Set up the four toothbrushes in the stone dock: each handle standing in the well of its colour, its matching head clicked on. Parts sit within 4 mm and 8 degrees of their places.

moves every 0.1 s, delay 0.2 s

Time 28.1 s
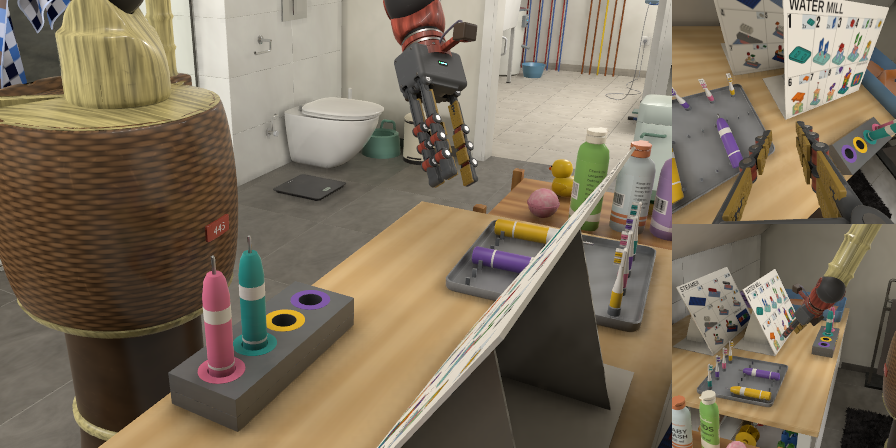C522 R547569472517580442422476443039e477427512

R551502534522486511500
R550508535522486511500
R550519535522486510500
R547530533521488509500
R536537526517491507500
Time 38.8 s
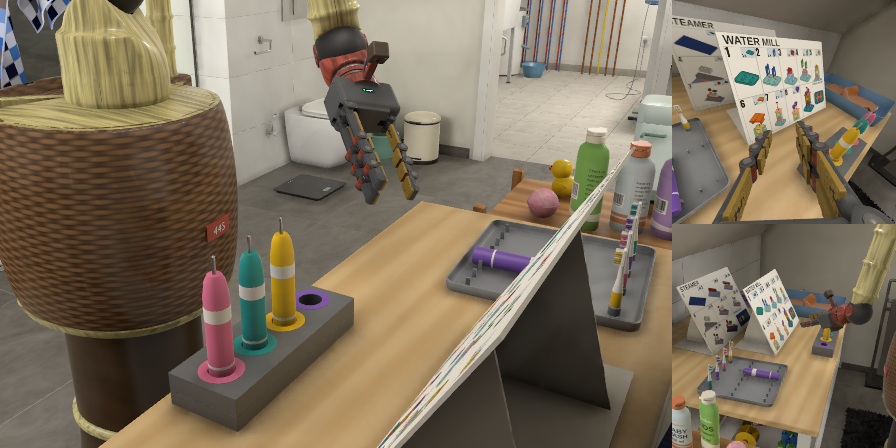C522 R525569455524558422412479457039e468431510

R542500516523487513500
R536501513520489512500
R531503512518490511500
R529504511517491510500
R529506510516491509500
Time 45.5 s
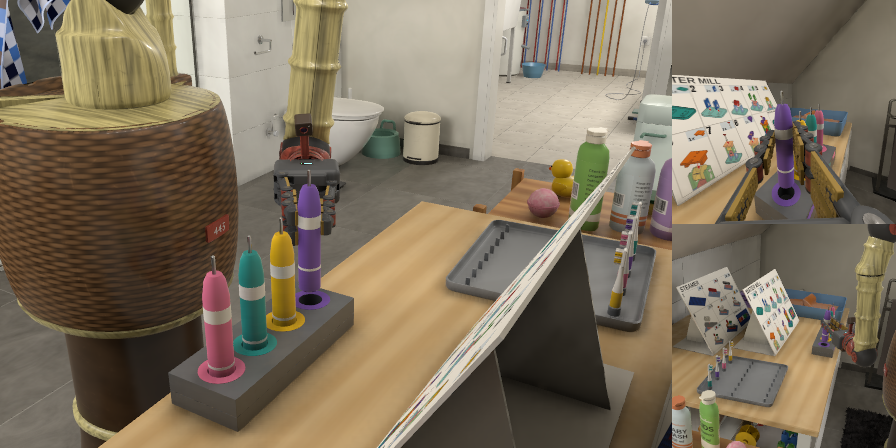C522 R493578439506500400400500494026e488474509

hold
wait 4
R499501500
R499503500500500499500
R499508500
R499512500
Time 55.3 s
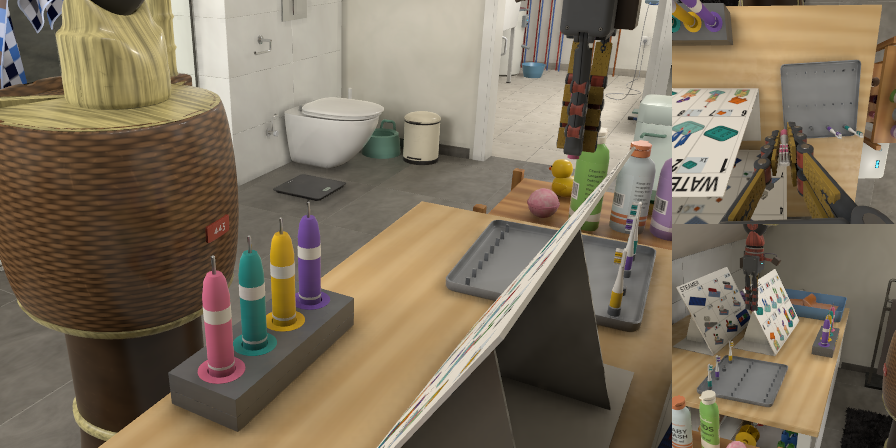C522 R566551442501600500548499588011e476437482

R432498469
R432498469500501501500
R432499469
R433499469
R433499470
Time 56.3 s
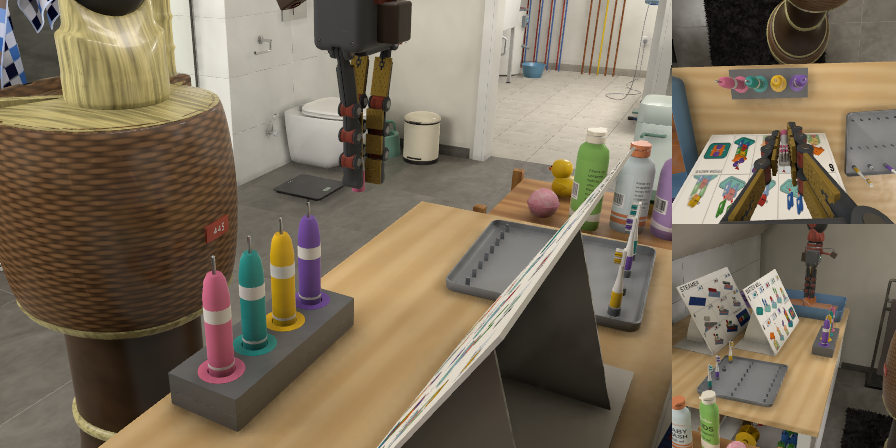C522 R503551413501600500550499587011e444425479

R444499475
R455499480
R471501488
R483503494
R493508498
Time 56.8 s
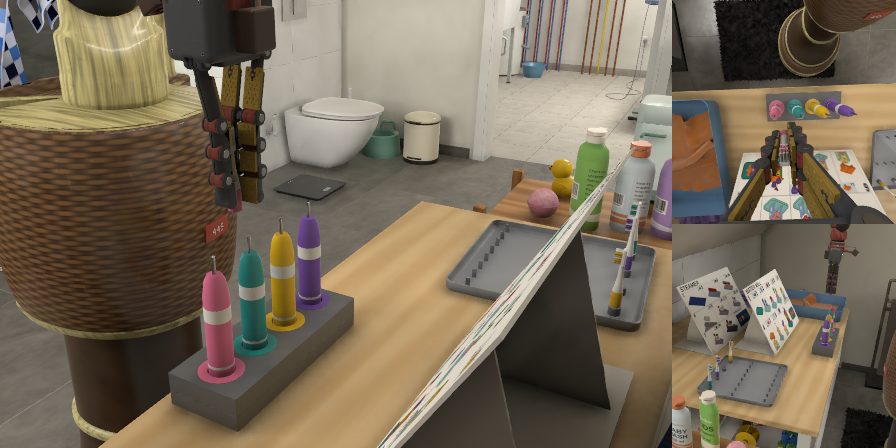C522 R473551399501600500551499586011e433423475

R497511500
R499509501
hold
R499499502
hold
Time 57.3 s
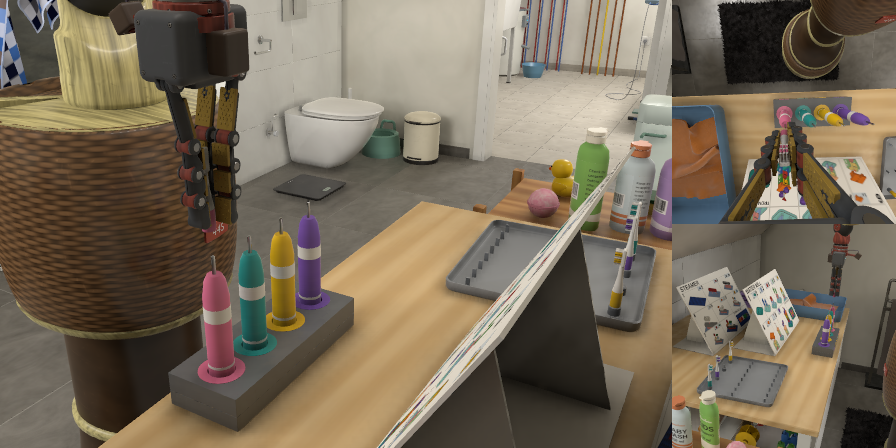C522 R470556398500600500550500586011e433424473

hold
hold
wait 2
R500498502
R500498503
hold
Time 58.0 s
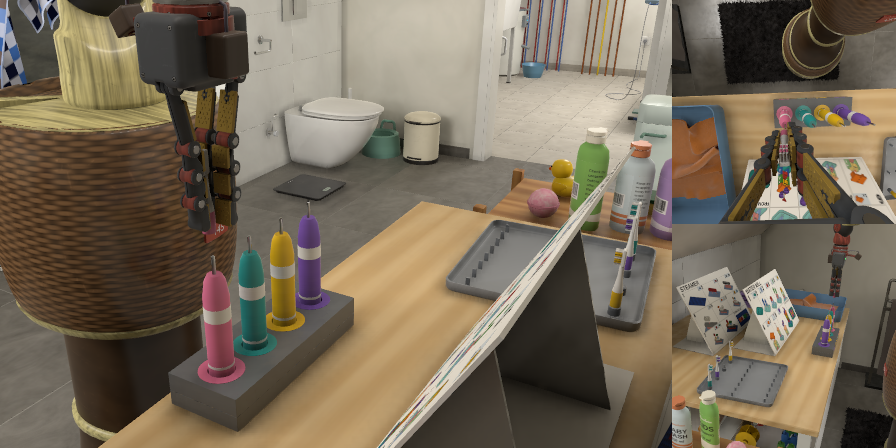C522 R470556398500600500550500586011e433424473

hold
hold
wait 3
R500501502
R500504502499501500500
R500510501
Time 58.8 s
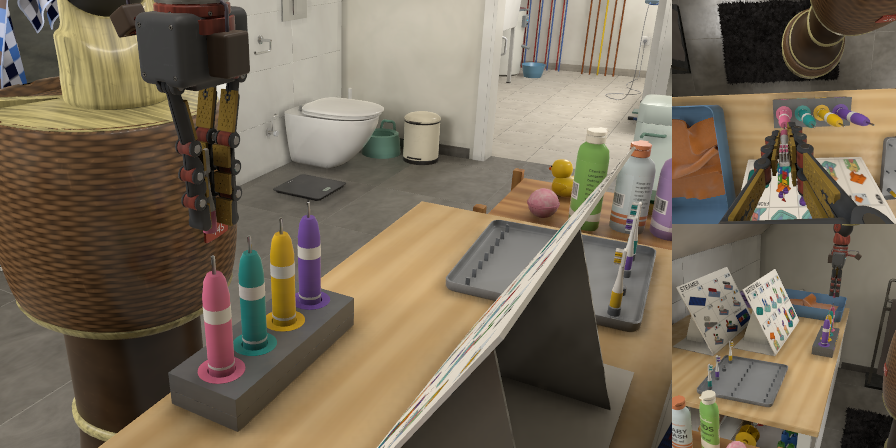C522 R470556398500600500550500586011e433424474

R499515501
R499519501
R499519502
R500518502
R499516502
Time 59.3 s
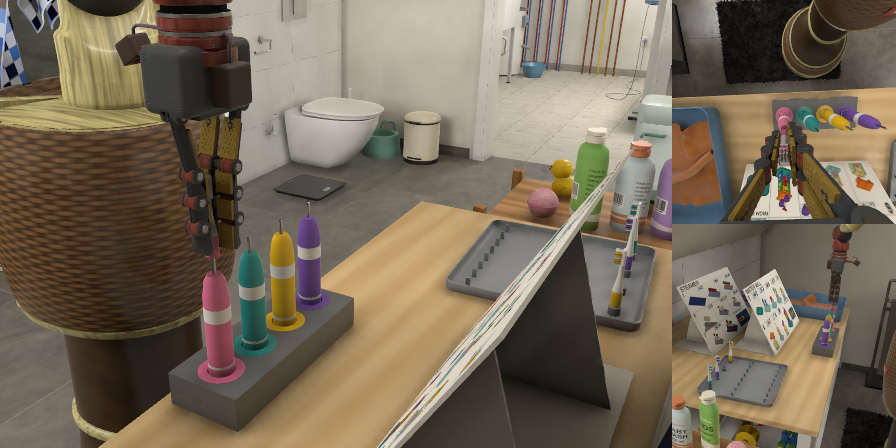C522 R470564398500600500551500586011e435427470

R499512502
R499508502
hold
hold
R499503502
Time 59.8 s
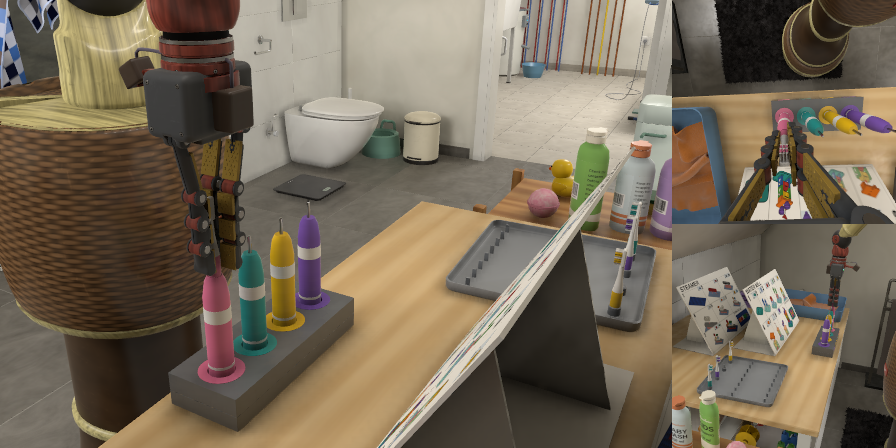C522 R471568398500600499551501586011e436429468

R499499502
R499495502
R499491502
R499490502
hold
hold
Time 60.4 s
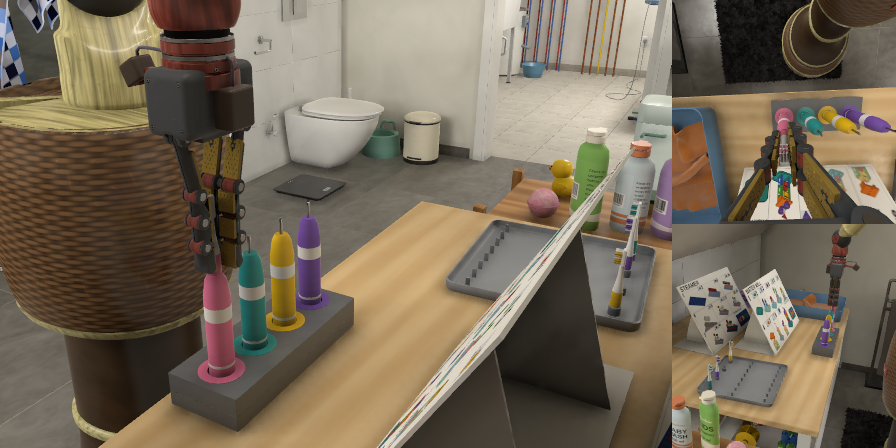C522 R471566398500600499551501586011e435428470

R499498501
hold
hold
hold
R500501502
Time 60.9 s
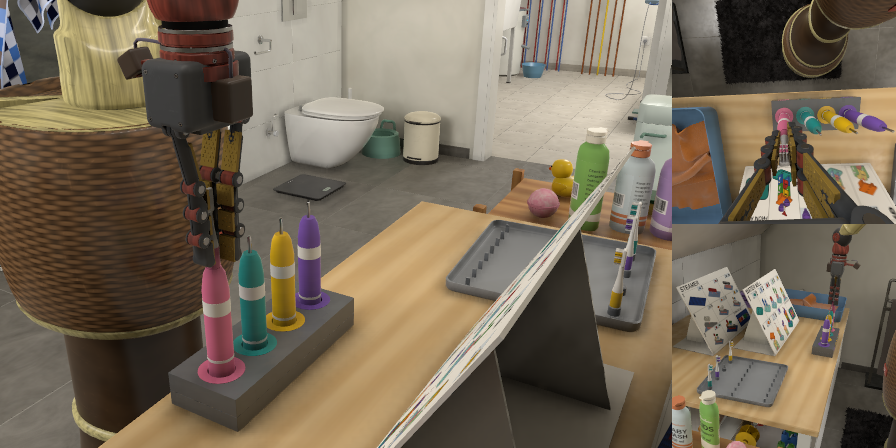C522 R470565398500600499551501586011e435428470

R500504501
R499504501
R499502501500500500517
hold
hold
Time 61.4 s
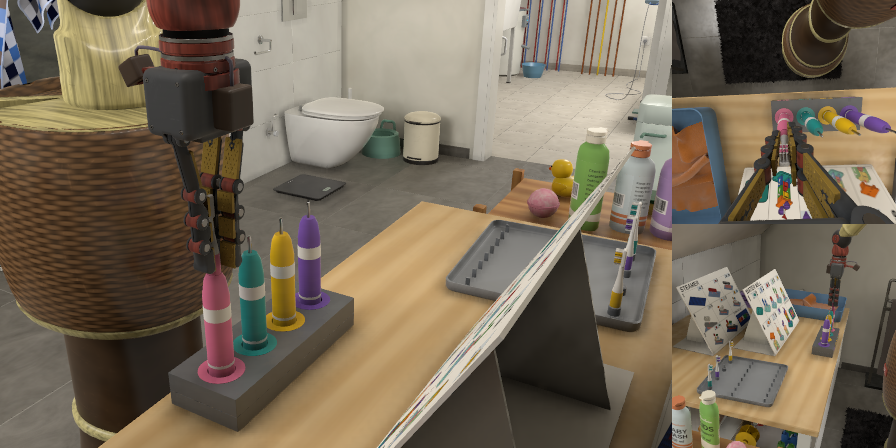C522 R470567398500600499551501586011e436429469

hold
hold
hold
hold
hold
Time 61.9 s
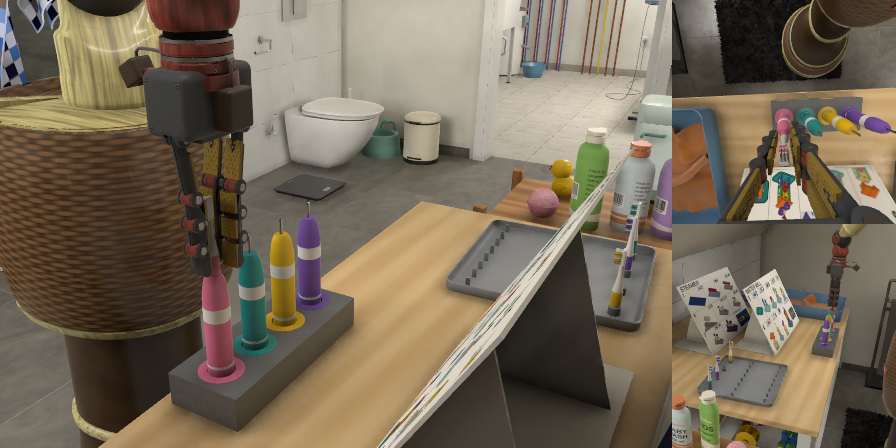C522 R470567398500600499551501586028e436429469

hold
R500494501
R500488501
R500473501
R499459502
R499449501
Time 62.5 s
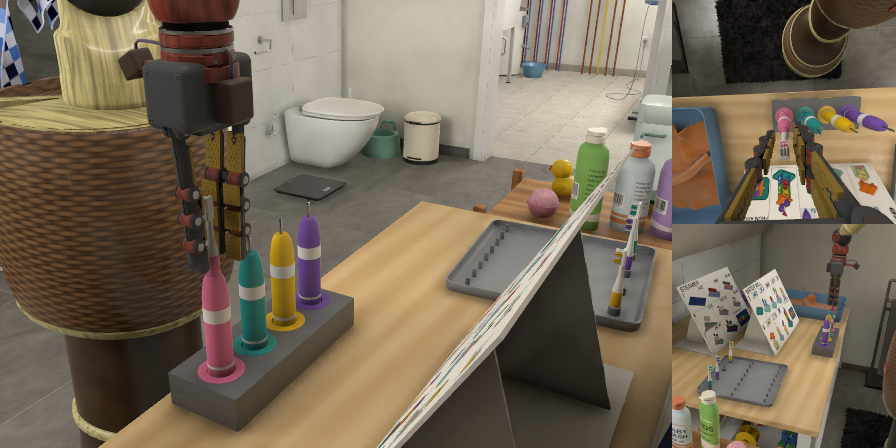C522 R470563398500600499551501586028e435427471

R501449502
R506462505
R514477509
R527490517
R541496525
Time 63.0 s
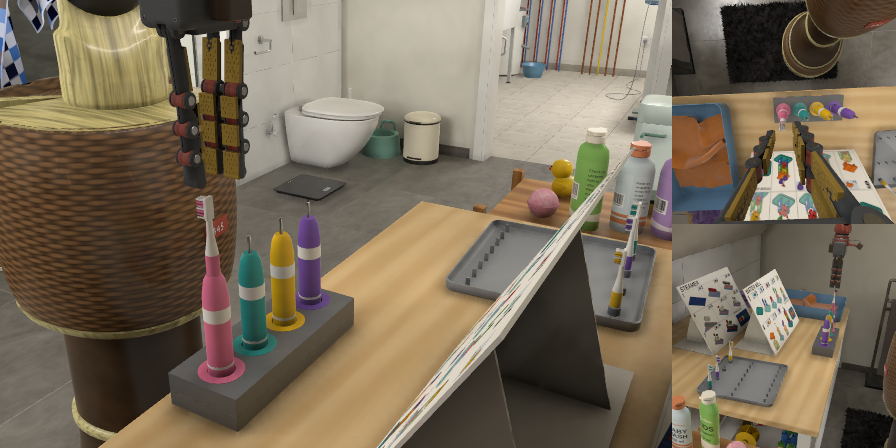C522 R473543400500600499551501586028e432419479

R551498533500499500500
R557498537
R560498539
R561499539
R561499538
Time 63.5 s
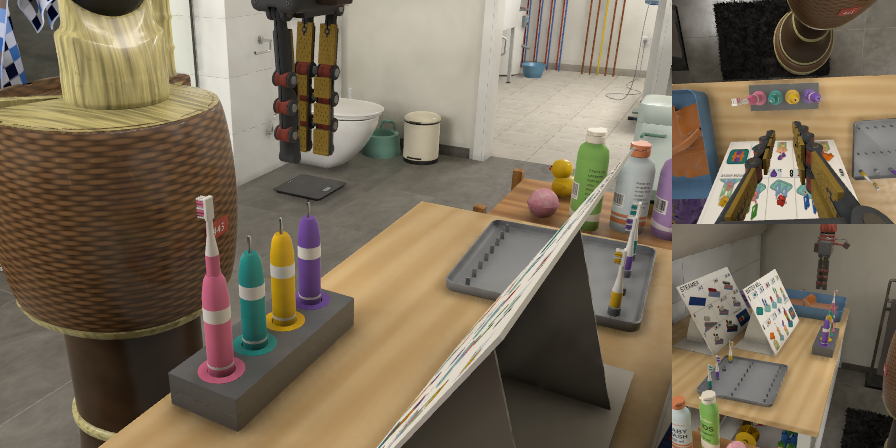C522 R498542415499600499551501586028e440419483

R560499538
R560498538501499499500
R560498538
R561498538
R561500538
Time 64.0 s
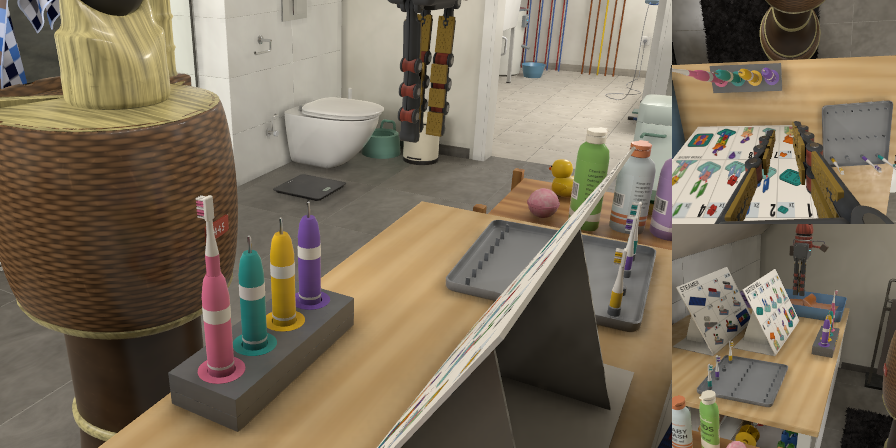C522 R530542434499600499550501587028e454423486

R561499537500499498500
R560499537
R560498537
R561500537501499499500
R561503537
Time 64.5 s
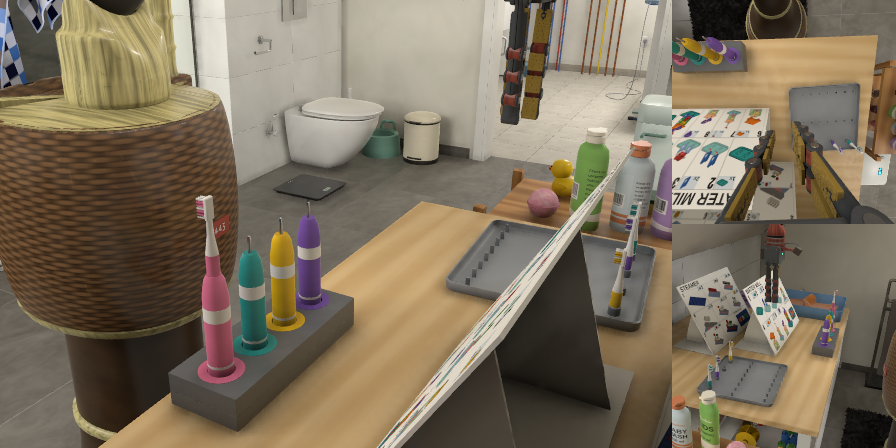C522 R561542453499600499549501587028e472430489

R560508537
R560519536
R559529536
R556536534
R553537532500499498500
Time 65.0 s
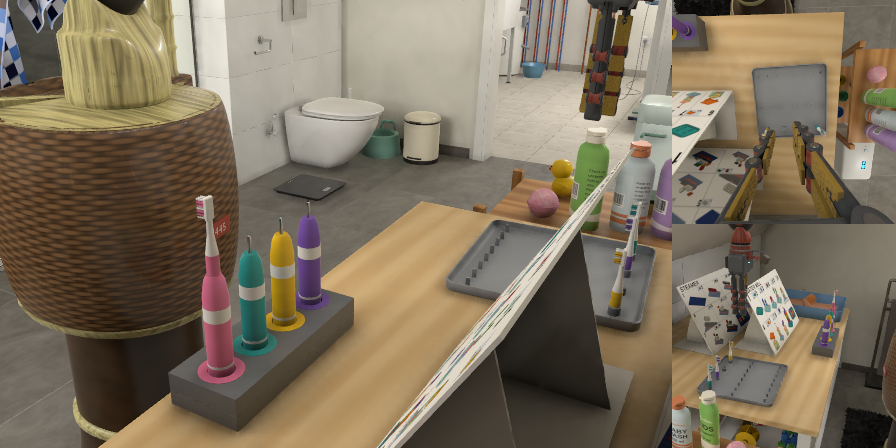C522 R592550471499600499549501587028e496446494

R545539527
R537540523
R524540514
R512538507
R503529501
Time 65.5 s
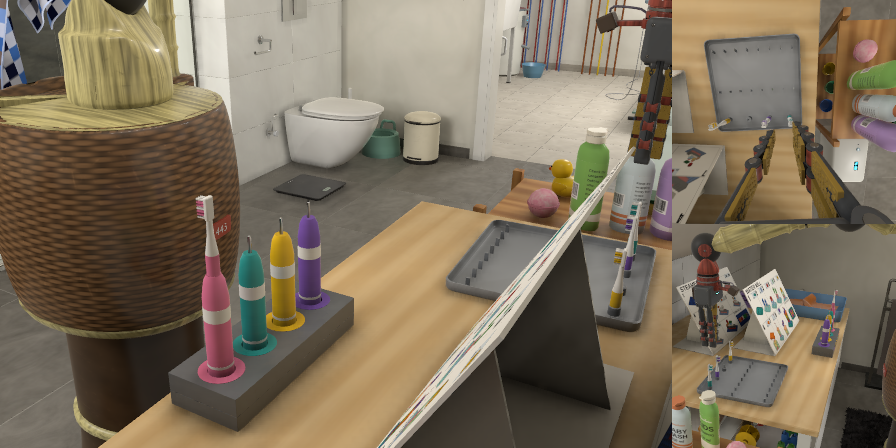C522 R614570485499600499548501588028e514471499

R499518499
R498507498
R498502499
hold
Re503523499
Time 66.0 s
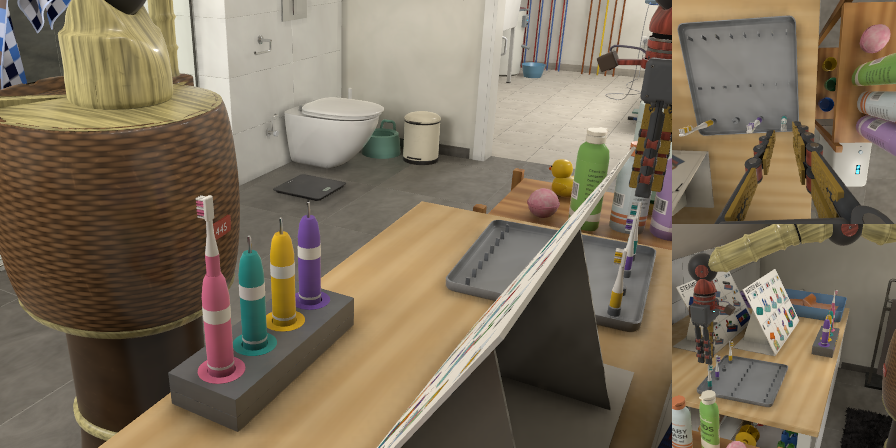C522 R615579485500600499548501588028e515476499

hold
Re503520498
hold
hold
Re504517498
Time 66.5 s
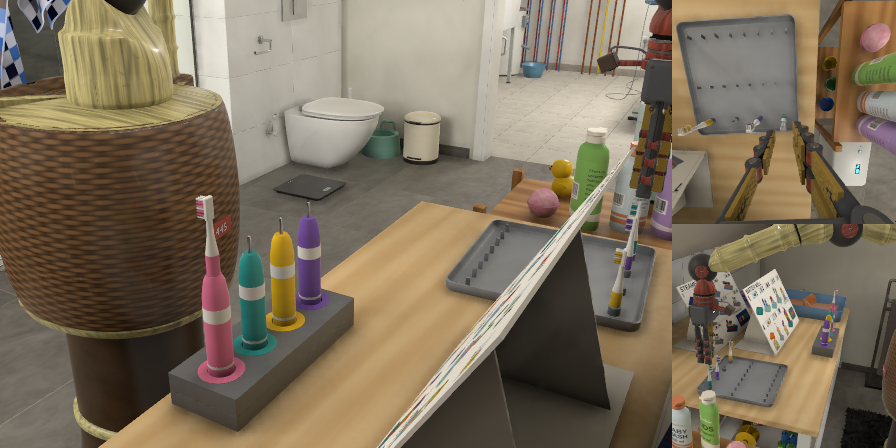C522 R615579485500600500548500588028e515477499

hold
Re504517498
R497498498
R496498498
hold
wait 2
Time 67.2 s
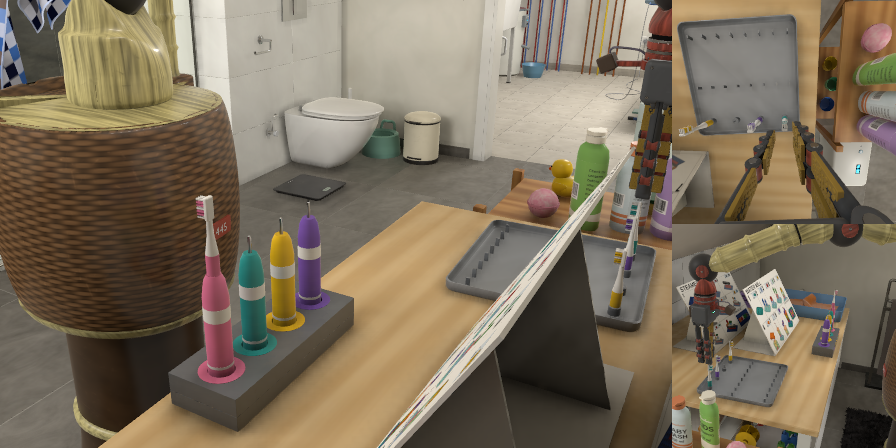C522 R615579485500600500548500588028e515477499

hold
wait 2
R498501500501500500500
R498506500
R498516500
R498525500
